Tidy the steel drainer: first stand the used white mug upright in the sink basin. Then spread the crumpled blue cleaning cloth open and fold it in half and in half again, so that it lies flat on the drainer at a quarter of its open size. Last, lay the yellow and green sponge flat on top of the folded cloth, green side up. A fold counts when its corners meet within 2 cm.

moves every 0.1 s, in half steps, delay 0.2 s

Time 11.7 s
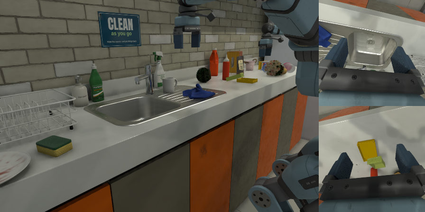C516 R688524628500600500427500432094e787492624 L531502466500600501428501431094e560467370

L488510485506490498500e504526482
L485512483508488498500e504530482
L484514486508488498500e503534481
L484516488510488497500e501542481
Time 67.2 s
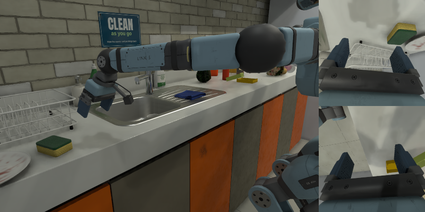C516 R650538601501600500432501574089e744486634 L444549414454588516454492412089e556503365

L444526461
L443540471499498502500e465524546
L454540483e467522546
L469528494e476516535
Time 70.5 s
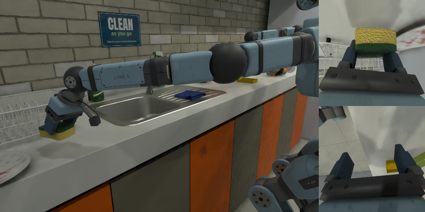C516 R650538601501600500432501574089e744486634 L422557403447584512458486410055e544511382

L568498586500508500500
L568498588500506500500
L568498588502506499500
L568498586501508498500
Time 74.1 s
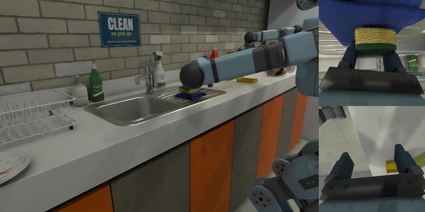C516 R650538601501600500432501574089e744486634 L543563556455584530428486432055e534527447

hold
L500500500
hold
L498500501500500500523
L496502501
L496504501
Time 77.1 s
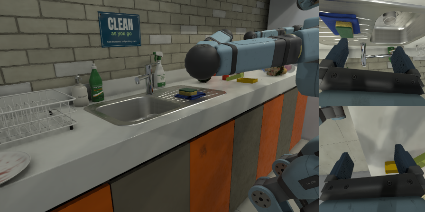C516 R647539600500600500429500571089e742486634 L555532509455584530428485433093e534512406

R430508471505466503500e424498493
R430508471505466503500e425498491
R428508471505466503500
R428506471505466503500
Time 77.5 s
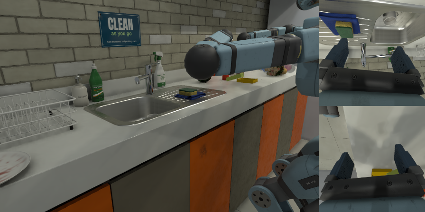C516 R633540595499600504415497552089e727485633 L555532510455584530428485433093e534512406

R428506471505466503500
R428506471505466503500
R430508471505466503500
R430506471503466503497
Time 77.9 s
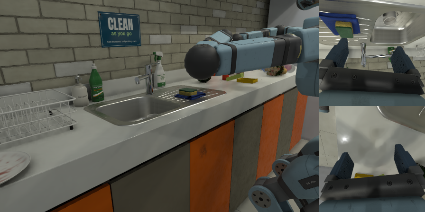C516 R617542588496600506404494527089e710486630 L555532509455584530428485433093e534512406

R428506471503466503497
R428506471505466503497
R428508471505466503500e438498467
R428508471505466503500e439504466
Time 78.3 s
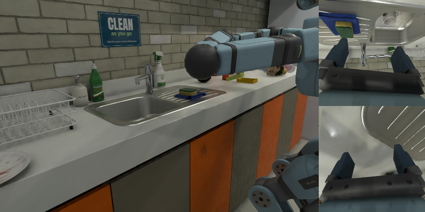C516 R601543582492599508400492501086e696487624 L555532509455584530428485433093e534512406

R430506471505466505500e441510466
R430506471505466505500e443510463
R430506471505466503500e444510461
R428506469505466503500e446512458
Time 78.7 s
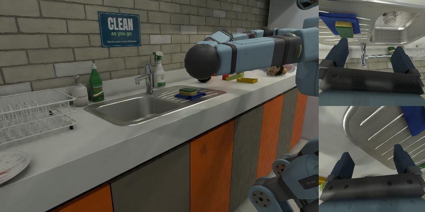C516 R586545575488599509404490475086e682489617 L555532510455584530428485433093e534511406

R428508469505466503500e447512456
R433508472505466503500e449512455
R442506476505466503500e461512463
R451506480505470503500e469508467
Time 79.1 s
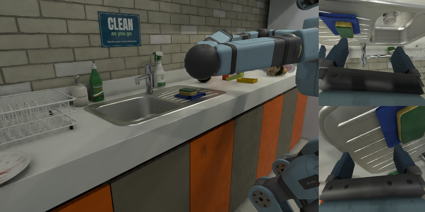C516 R570546569484598509414490450086e669491607 L555532509455584530428485433093e534512406

R449512478503480503500
R441518472
R438526467500498500500
R439530466
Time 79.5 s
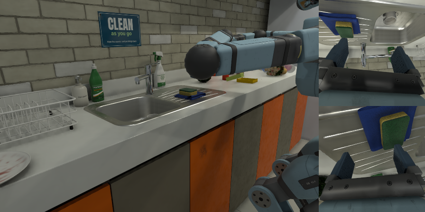C516 R558548564481598508425490435086e660494598 L555532509455584530428485433093e534512406

R452526473
R466518482
R483508492
hold
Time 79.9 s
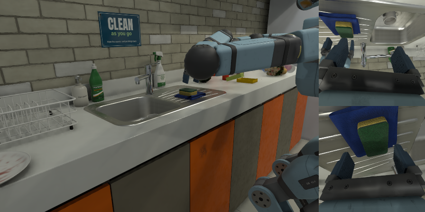C516 R546554557481598508425491434086e650499585 L554532509455584530428485433093e534512406

hold
R499518502501500502500
R495536503
R493548504 L500500500
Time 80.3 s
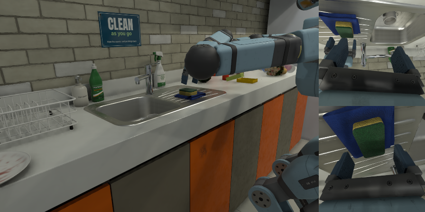C516 R545555557481598508425490434086e649500582 L555532509455584530428485433093e534512406

R491550504
R493544504
R495534503
R496518501
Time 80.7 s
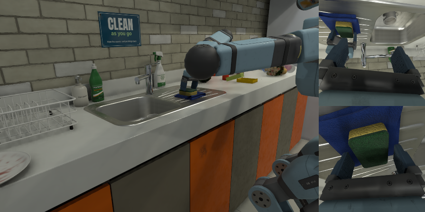C516 R543565557481598508425490434086e648506581 L555532509455584530428485433093e534512406

hold
hold
R500500500500502500468
hold
R500500500500500500500
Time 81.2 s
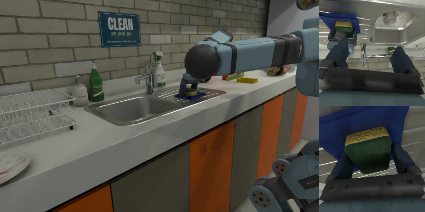C516 R542569558480598508425490434086e647508579 L555532509455584530428485433093e534512406

hold
hold
hold
hold
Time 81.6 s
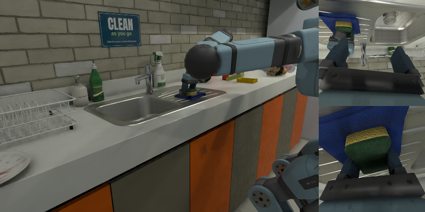C516 R542569558480598508425490435056e647508579 L555532509455584530428485433093e534512406

R500502500
R500504500
R503504503
R505502505
R508500506
R508500506
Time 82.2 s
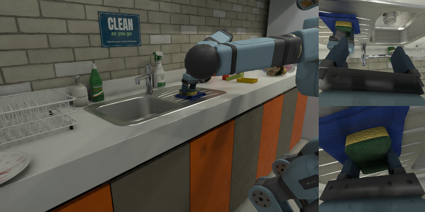C516 R543569558480598508425490435055e647508580 L555532509455584530428485433093e534512406

R508502506
R508502506
hold
hold
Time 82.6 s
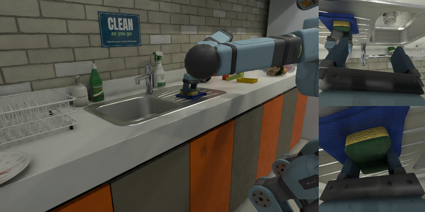C516 R544569559480598508425490435055e649508582 L555532509455584530428485433093e534512406

hold
L499506504499512498500
L498514509501524496500
L498518509501532496500
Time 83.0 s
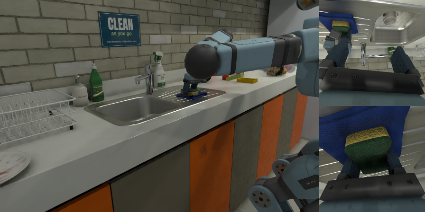C516 R545569560480598508425490435055e649508583 L555532509455584530428485433093e534512406

L499520511501534498500
L499520513501536498500
L499520511501536496500
L498518509501536496500
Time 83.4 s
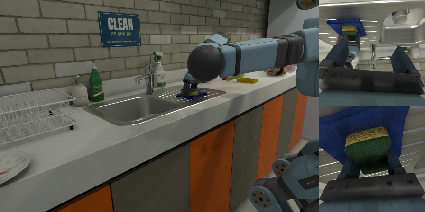C516 R545569560480598508425490435055e649508583 L554536512465585540414487450093e536513401

L499520511501536496500
L499520511501534496500
L499520511501534496500
L501520510499536496500
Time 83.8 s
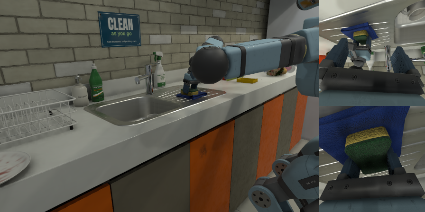C516 R545569560480598508425490435055e649508583 L554540514479585548403490476093e538513396

L500518508499536496500
L500518508501536496500e501496498
L500520508501536498500
L498520509501536498500
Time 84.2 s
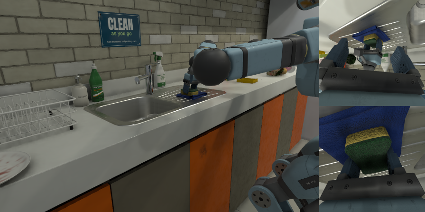C516 R545569560480598508425490435055e649508583 L554544516496586551400493503093e538514395

L498520509501536496500
L500520508501536496500
L500520506501534496500
L500518506499534496500
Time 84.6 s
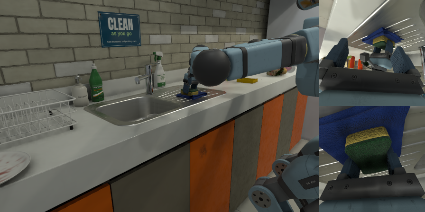C516 R545569560480598508425490435055e649508583 L554549518512585551405496530093e538515395

L500520506499536498500
L500518508501536498500
L500518508501534496497
L503522510499530496500
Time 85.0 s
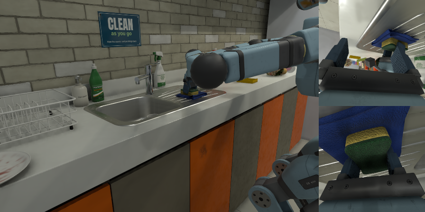C516 R545569560480598508425490435055e649508583 L554553519526585546414498551093e537518399

L506528515499524498500
L511538526
L517544533500504500500
L516540531e495514534
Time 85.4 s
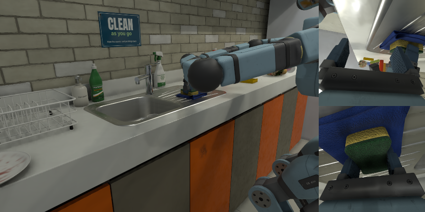C516 R545569560480598508425490435055e649508583 L554558522540584538431500572090e536522404

L512530524
L508514514
hold
L500500500
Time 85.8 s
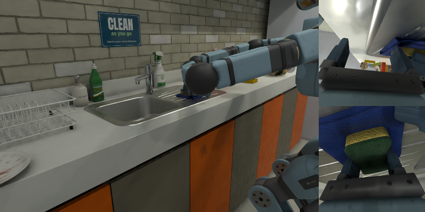C516 R545569560480598508425490435055e649508583 L558566528540584537432500574090e535525411

hold
hold
L509502494
L520504491
L523510500
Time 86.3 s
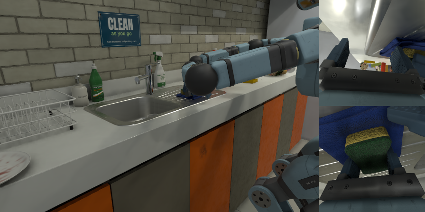C516 R545569560480598508425490435055e649508583 L558567529540584537432500573090e535526412

L518516512
L506514517
L494508516
L489508515
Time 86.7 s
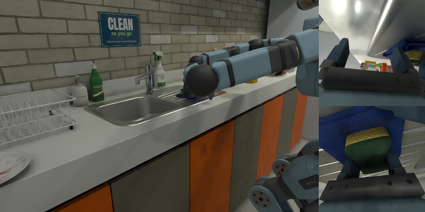C516 R545569560480598508425490435055e649508583 L562569529540584537432500573090e535527412

L491508513
L496510507
L499512502
L501510502
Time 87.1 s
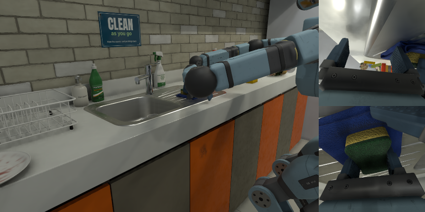C516 R545569560480598508425490434055e649508583 L561571532541583538432500573090e535528415

hold
hold
hold
hold
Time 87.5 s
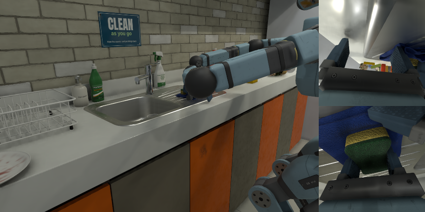C516 R545569560480598508425490435055e649508583 L560572532540584537432500573089e535529415

hold
R501502502
R503504503
R503502505
R503502505
R503502505
R503502505
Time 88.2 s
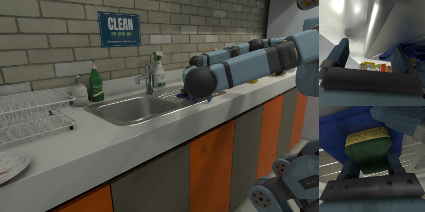C516 R545569560480598508425490435055e649508584 L561572532540584537432500573089e535529415

R503502505
R503502503
hold
hold
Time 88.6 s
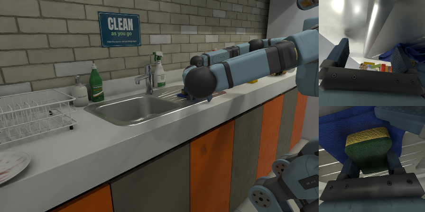C516 R546569561480598508425490435055e650508585 L561572532540584537432500573089e535529415

R501502504
hold
R503502505
R505502505
R506502507
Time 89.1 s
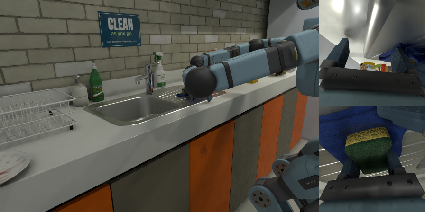C516 R547569561480598508425490435055e651508585 L561572532540584537432500573089e535529415

R504502507
R504502507
R503502505
R501502504
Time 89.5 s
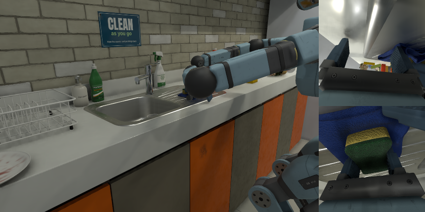C516 R548569562480598508425490435055e651508587 L561572532540584537432500573089e535529415

hold
hold
hold
R501492502
R501480502
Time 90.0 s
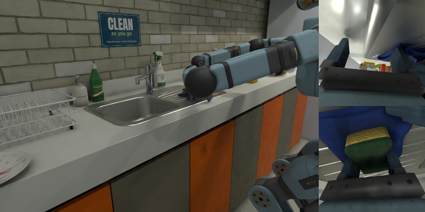C516 R548569563480598508425490435055e652507588 L561572532540584537432500573089e535529415

R503468505
R508462506
R508464506
R506474507
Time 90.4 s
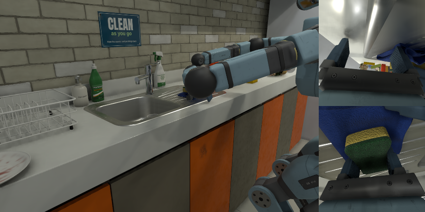C516 R549565564480598508425490435055e653505589 L561572532540584537432500573089e535529415

R503488503
R501496502
hold
hold
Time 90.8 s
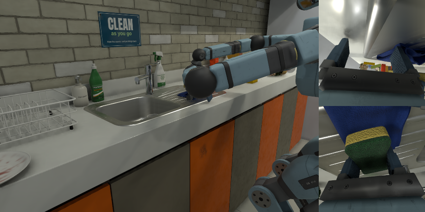C516 R550560565480598508425490435055e654502591 L561572532540584537432500573089e535529415

L499494498
L499484498
L502476493
L505472488
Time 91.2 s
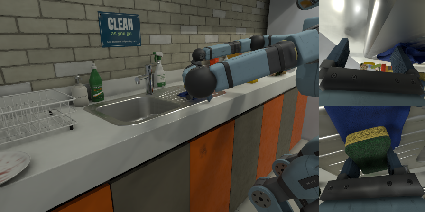C516 R550560565480598508425490435055e654502591 L561571532540584537432500573090e535528415

L505474486
L505480488
L503488495
hold
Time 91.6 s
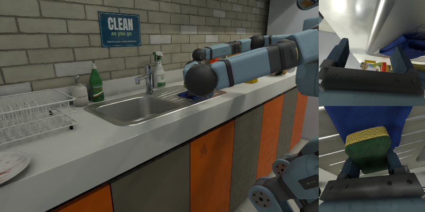C516 R550559565480598508425490435055e654502591 L561566530540584537432500573090e535526413

hold
hold
R515498509 L493498504496490499496
R532496521 L486494510491478496491
R552494532 L483490513486472495500e495486512
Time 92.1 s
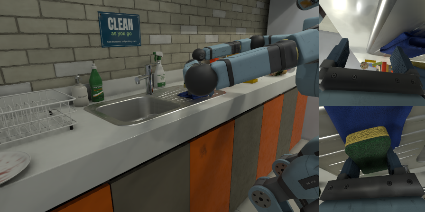C516 R550560565480598508425490435055e654502591 L562565529540584537432500573090e535526413

R566492539 L479490514484470496495
R571492543 L479490514484468496500
R572492545 L479490514486468495495
R571490543 L479490514486470495500
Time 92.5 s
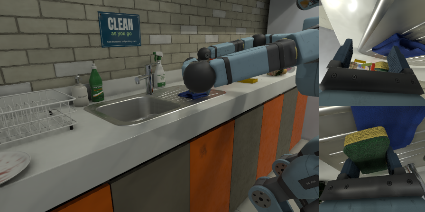C516 R561558571480598508425490435055e663499602 L558563532536586537419509558076e534524415

R573490543 L479492516486470495494
R574492545 L481494515486470495500
R574492545 L479496516484468496495
R573490543 L480496518484470496500
